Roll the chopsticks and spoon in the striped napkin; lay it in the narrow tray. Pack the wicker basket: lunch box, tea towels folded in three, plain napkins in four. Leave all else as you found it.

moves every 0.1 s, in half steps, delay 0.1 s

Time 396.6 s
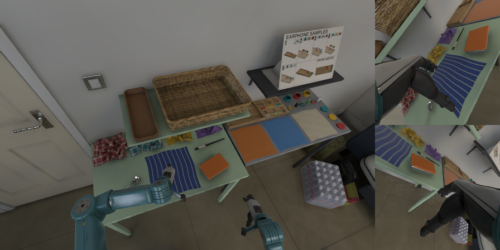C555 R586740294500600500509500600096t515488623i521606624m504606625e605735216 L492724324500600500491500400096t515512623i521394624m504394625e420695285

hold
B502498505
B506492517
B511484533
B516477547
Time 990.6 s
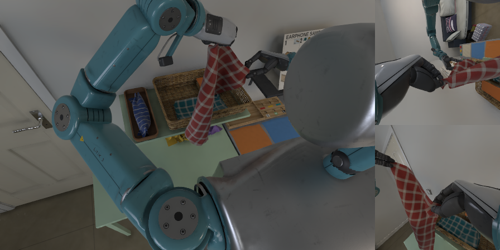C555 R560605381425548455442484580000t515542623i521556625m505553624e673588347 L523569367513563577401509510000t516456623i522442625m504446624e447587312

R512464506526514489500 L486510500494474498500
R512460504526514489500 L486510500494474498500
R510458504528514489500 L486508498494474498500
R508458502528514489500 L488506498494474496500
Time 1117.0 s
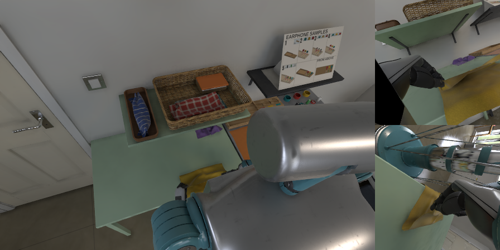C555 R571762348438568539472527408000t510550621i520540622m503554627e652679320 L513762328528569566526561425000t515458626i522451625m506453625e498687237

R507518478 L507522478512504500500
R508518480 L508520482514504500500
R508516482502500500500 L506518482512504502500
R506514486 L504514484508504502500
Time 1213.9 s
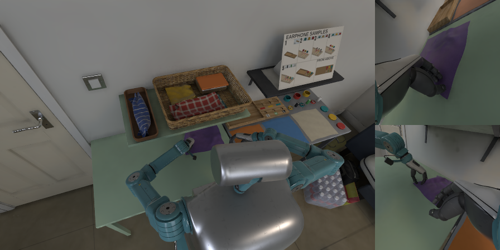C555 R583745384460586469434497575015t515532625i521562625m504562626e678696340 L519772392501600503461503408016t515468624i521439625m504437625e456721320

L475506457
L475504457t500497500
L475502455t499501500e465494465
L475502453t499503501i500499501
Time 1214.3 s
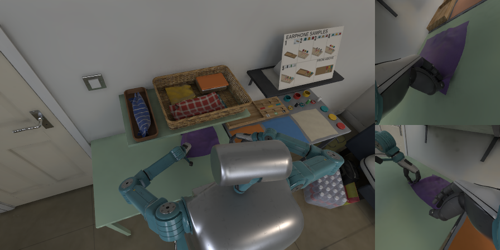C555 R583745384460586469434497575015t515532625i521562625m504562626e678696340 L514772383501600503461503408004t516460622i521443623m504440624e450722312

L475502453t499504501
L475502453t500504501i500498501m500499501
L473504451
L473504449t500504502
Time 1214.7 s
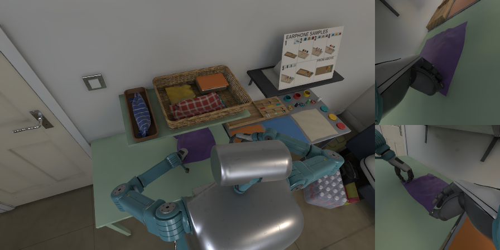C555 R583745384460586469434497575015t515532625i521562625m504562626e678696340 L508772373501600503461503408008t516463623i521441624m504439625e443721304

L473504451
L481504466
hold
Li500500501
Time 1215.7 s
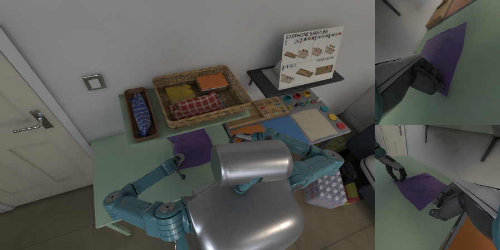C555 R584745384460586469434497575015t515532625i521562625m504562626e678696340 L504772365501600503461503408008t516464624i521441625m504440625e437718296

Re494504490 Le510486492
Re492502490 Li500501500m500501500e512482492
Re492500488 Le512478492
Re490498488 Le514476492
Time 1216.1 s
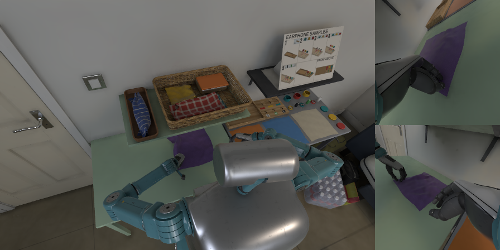C555 R583745384460586469434497575015t515532625i521562625m504562626e677696338 L504772365501600502461503408007t516463624i521441626m504441625e439714294

Re488496486 Lt499502500i500501500e516474492
Re488492486 Le518472492
Re486490486 Le520472492
Re486488486 Le520472492
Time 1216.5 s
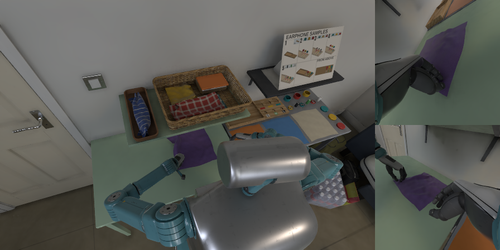C555 R583745384460586469434496575015t515532625i521562625m504562626e674695336 L504772365501600502461503408007t516464624i521442626m504441625e442708293

Re486486488 Le520472494
Re486484488 Le520472496
Re486484488 Le522472495
Re486482488 Le522472495
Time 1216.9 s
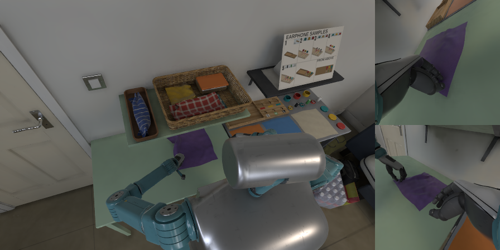C555 R583745384460586469434497575015t515532625i521562625m504562626e671692333 L504772365501600502461503408008t515464624i521442625m504441625e446702292

Re486482490 Le522474497
Re488484492 Le520478500
Re488486492 Le518480500
R500498500e490486494 L498506498e516482500
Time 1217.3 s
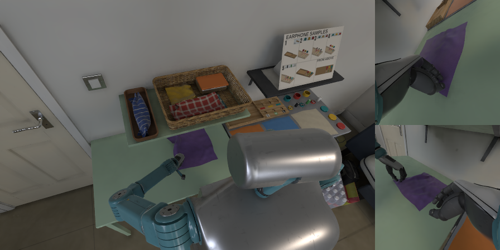C555 R583745384460586469434496575015t515532625i521562625m504562626e668689331 L504772366501600503461503408008t515464624i521442625m504441625e450696292

Re492488494 Le514486500
Re494492496 Le512490500
hold
hold
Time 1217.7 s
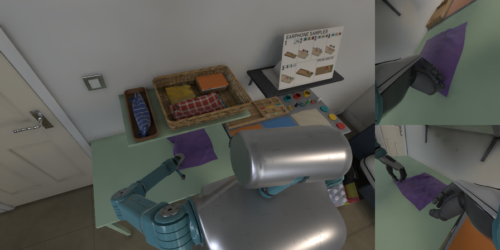C555 R583745384460586469434497575015t515532625i521562625m504562626e666687330 L504772366501600502461503408008t515464624i521442625m504441625e453692292

hold
hold
R480512500508494494500
R460526501514488490500
R450530501516488488500
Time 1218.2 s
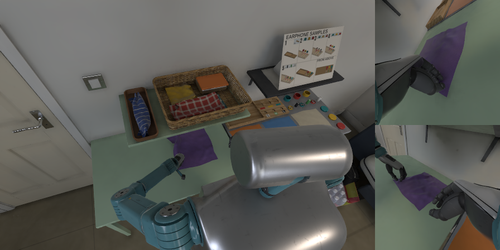C555 R582746384462588470433496574015t515532625i521562625m504562626e665687331 L504772366501600503461503408008t515464624i521442625m504441625e453692292

R452528501516488486500
R454528499516488486500
R456528499518488488500
R460526499518488488500
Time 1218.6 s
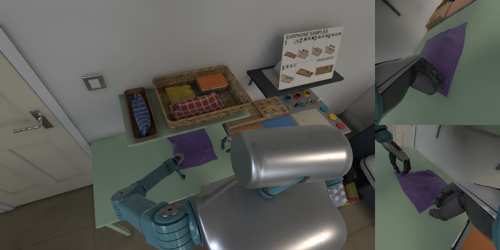C555 R572753384473594478426495567015t515532625i521562625m504562626e656693333 L504772366501600503461503408008t515464624i521442625m504441625e453692292

R464526501516488488500
R468526501516488486500
R470524499516486486500t500501500
R474522499516486488500
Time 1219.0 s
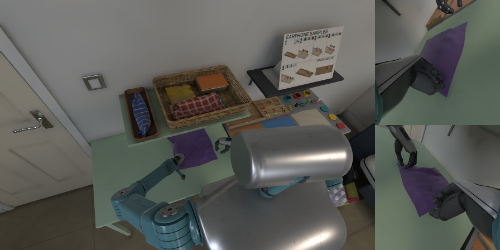C555 R565759385484598487420495559015t515532625i521562625m504562626e648698335 L504772366501600503461503408008t515464624i521442625m504441625e453692292

R476522499516488488500
R480522496516488488500
R486522496516488488500
R490520500
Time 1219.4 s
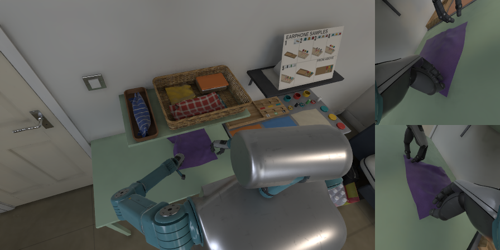C555 R560764384494600498414496551014t515532625i521562625m504562626e642701335 L504772366501600503461503408008t515464624i521442625m504441625e453692292

R492520500504498498500
R492520500
R494522498
R496520500 Li500499500
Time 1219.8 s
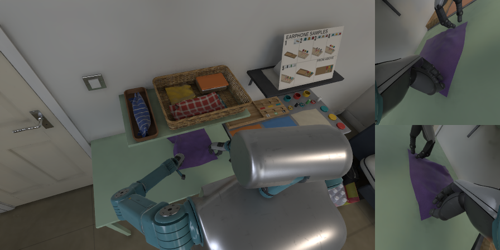C555 R558768384498600502412497548014t515532625i521562625m504562626e639703335 L504772366501600503461503408008t515464624i521442625m504441625e453692292

R496516500 L498508498t500502501i500498500m500499500
R498512500
R498508500 Lt500503501i500498500
Li500498500m500499500
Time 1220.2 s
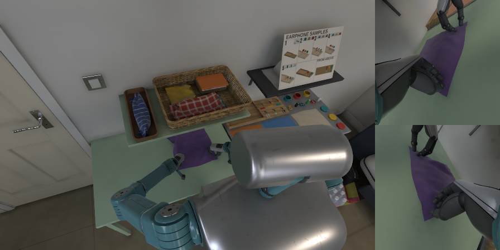C555 R558771384497600502412497548014t515532625i521562625m504562626e638703335 L504772365501600502461503408008t515464624i521441625m504441625e453692292

L498510498t500504501
Lt499505501
R502506498 L500510496
R502506496 L500510492t499506501
R504506492 L500508490
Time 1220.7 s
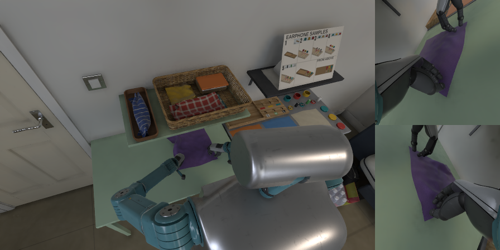C555 R558771384498600502412497548014t515532624i521562625m504562626e637703335 L504772365501600503461503408010t515464624i521440625m504440625e453692292

R504506490 L500508488
R504506486t502498500 L502508484t501507502
R506506484 L502508482t501507502i500501500
R508504482 L504508480
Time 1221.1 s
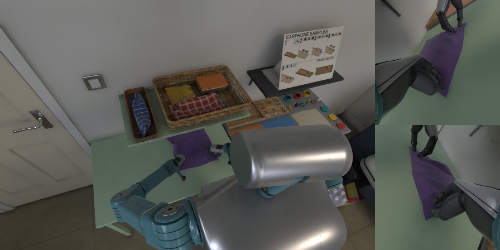C555 R558772382497600502412497548013t514534624i521562625m504562626e638704333 L505772363501600503461503408010t514465624i521439625m504440625e453692290

R508504480t502497501 L505510478t502508502
R507504478t501496501m500499500 L505510474
R507504476 L505510472
R507504474t501496501 L505510470t503508502i500499500
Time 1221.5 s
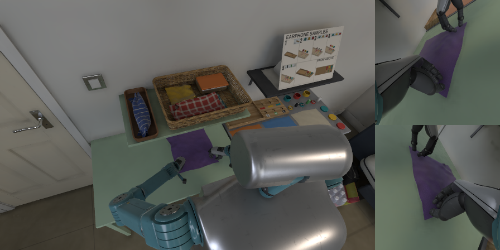C555 R559772379497600502412497548013t515533624i521562625m504562626e640704331 L506772360501600503461503408011t514465624i521440625m504440625e452693287

R509506472 L507510468
R511506468 L507510466
R511506466 L509510462t503508502
R511506464t501496501 L509510460t503508502
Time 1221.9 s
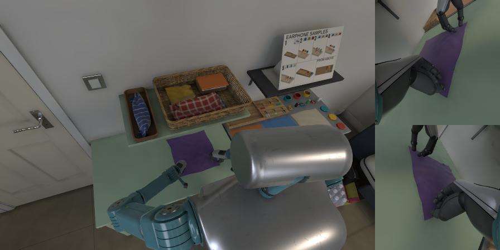C555 R561772373497600502412497548014t515533624i521562625m504561626e643704327 L507772354501600503461503408012t515466624i521439625m504440625e452694283

R511506462 L509510458
R513506460 L509510456
R513506458t501496502 L509510454t502508501
R515506456 L511510454
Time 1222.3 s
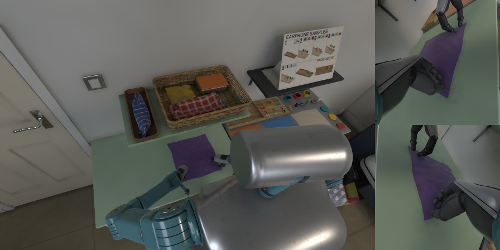C555 R563772365497600502412497548014t515533624i521562625m504561626e646704321 L509772346501600503461503408013t515467625i521439625m504440625e451695277

R515506454 L513510452
R515506450 L513510448
R517508448 L513510446t502506502e503500462
R517508446 L513510444e503500462
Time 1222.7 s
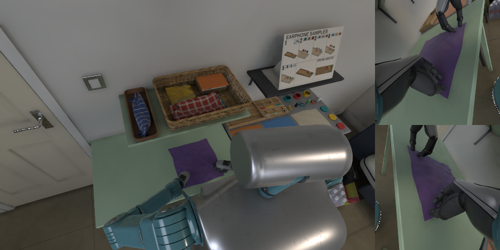C555 R565771356497600502412496548014t515532625i521562625m504561626e650704315 L512772337501600503461503408014t515468624i521439625m504440625e451696270

R517508446 L515510442t502505502e505502460
R519508444t502495500 L515510440e505502458
R519508440 L515510438e505502456
R519508442 L515510440
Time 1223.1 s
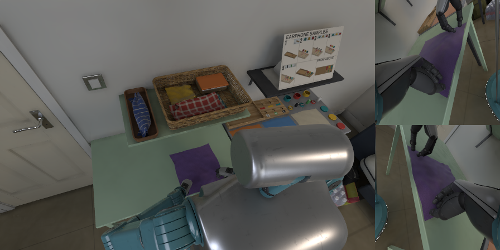C555 R568772345497600502412497548014t515533624i521562625m504561626e653702306 L515772325501600503461503408012t515466625i521439625m504440625e451696262

R511506462 L507510460
R506506484 Lt501504500
Rt499501500i500499500m500501500 L498508496t499497498i500501500
R502504498498500498500t499503500 Lt498495498
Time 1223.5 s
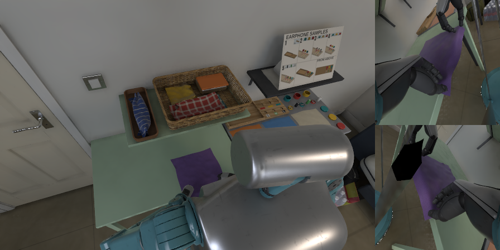C555 R570772339497600502412496548018t517528625i521562625m504561625e655701300 L517772319501600503461503408018t517472626i521439625m504440625e452696256

Rt499504500
Rm501501500
hold
Lt500499500
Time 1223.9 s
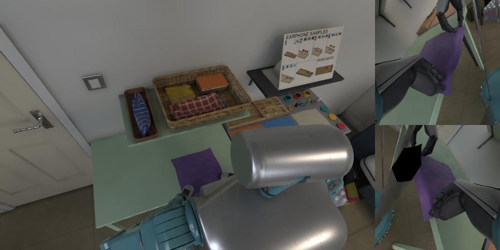C555 R570772339498600502412497548014t516532625i521561625m505562625e655701300 L517772319502600503461503408013t515468624i521439625m504440625e452696256

hold
Ri501500500m499500500
hold
R502500498t500499499i501501500m500501500 L498504496t500501500i501499500m500498500
R502490498i500502500 L498494496
R502484500t500498500i500503500m500502500 L500486498t500503500i500497500m500497500
R502484500i499502500 L500484500
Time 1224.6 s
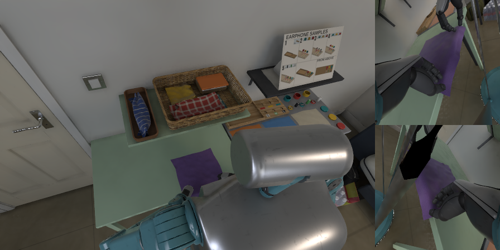C555 R570770338498600502412497548016t516532624i522562625m504562625e656701300 L516771319501600502461503408015t515468624i522439625m504438625e451696256

R504488498502502504500t500497500i500502500m500502500 L498490498502500496500t500503500i499497500m500497500
R506494496504506510500i500501500 L496494496504500488500i500498500
R508498494504510516500t500497500i500503500m500503500 L496498492504500480500t500503500i500497500m500497500
R510500492504512518500 L496500488505500478500
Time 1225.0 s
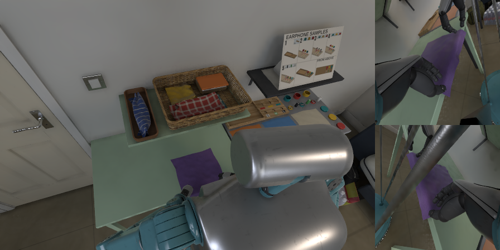C555 R571768338493600504414492550020t515529624i521565625m504565625e657699298 L516769318507600504461506408021t515471624i521435625m504435625e450694255

R512500490504514516500t500497500i500503500m500503500 L496500488505498478500t500504500i500497500m500497500
R514500490506514516500 L498502486505498478500
R514502488506512518500t500496500i500503500m500503500 L496504484505500478500t500503500i500497500m500497500
R514502488506512518500 L496504484505500476500
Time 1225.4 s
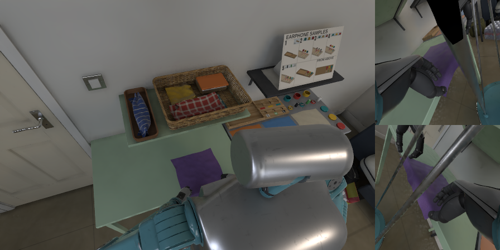C555 R573768336481598509421480558027t515526624i521568625m504568625e659696289 L516769315523597508464516408028t515475624i521432625m504432625e448691249

R514502490506512518500t500496500i500503500m500504500 L496504486505500476500t500503500i500497500m500497500
R512502492504512516500t500498500 L496504486505498478500
R510504494504512516500t500497500i500503500m500503500 L496504490505498478500t501504500i500497500m500497500
R508504496506514518500 L496504494503500478500
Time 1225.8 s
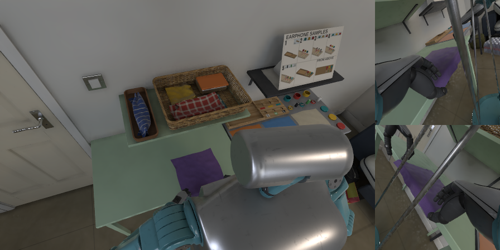C555 R575768334470594514430468564034t515522624i521571625m504572625e659694280 L516769312539591512468525409034t515477624i521429625m504429625e449690243

R508504498506512520500t500496500i500503500m500503500 L496504496510496480500t500504500i500497500m500497500
R508504500509508522500 L496504498520486486500
R508506500513506526500t500497500i500503500m500503500 L496506494528480493500t500503500i500497500m500497500
R508510498513504528500t500498500 L494508492530476495500
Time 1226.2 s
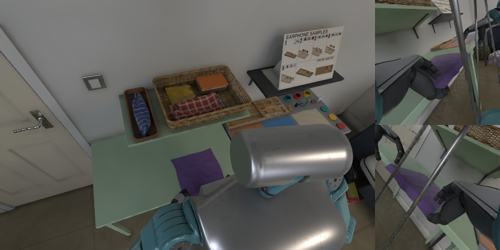C555 R576769334457587522441454566041t515519624i521574625m504575625e656693274 L515770312550584523477539411041t515481624i521426625m504426625e457693235

R506512500513504526500t500497500i500504500m500503500 L494510492530476495500t500503500i500496500m500496500
R506514502513504526500 L494512494528476495500
R508516500513506528500t500496500i500503500m500503500 L494514494528476495500t500504500i500497500m500497500
R508518500511506528500 L496516492530476493500i500498500m500498500
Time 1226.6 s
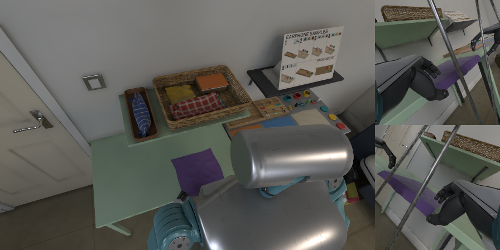C555 R577771334442575532454437563047t515516624i521578625m504578625e652696275 L514772312546574549494558418047t515484624i521422625m504422625e478698224

R506520500511504526500t500496500i500503500m500503500 L496518492530476493500t500504500i500497500m500497500
R506522500513504526500 L496518492530476495500t500502500
R508524498513504528500t500497500i500504500m500504500 L496520492530476495500t500503500i500497500m500497500
R510526498513504528500 L496522492530478493500
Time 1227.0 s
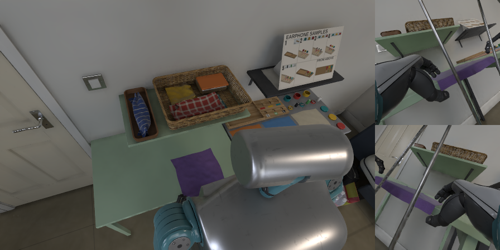C555 R579775334430558540470424558054t515512624i521581625m504581625e645703280 L512775310539559571510574434054t515488624i521419625m504419625e493703227

R506520498509504522500m500502500 L498518494524482495500i500498500
R502510500504502510500 L500510498512490498500
hold
L500500500
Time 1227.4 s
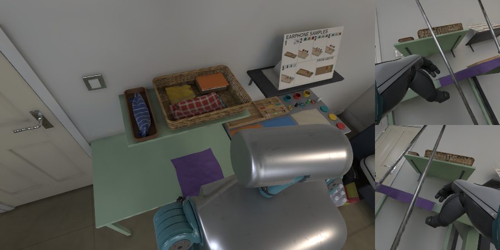C555 R579777334424547545481418554058t515511624i522583625m504583625e634709289 L512777310532547583519582446057t515489624i521417625m504417625e500709239

hold
R496502504 L500500506
R486500514 L500502520
R478500521 L501502530
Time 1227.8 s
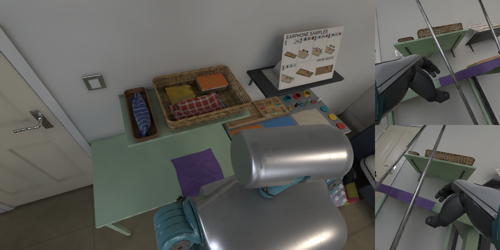C555 R579778335424547545481418554058t515511624i522583625m504583625e634709289 L512777311532547582519582446058t515489624i521417625m504417625e499709239

R479498523 L501502532
R480500518 L501502528
R484498514 L501500524
R486498512 L500500518
